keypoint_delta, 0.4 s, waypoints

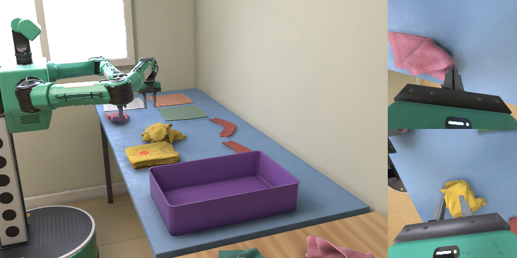R -231 587 1970, 0 100 0, 95 0 32, 35. L -411 684 2115, -7 98 18, 32 19 -93, 3. Base. Camera 740, -1 34 94, 100 2 0

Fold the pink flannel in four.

R500500500 L508523476496498515499498506 B500500500
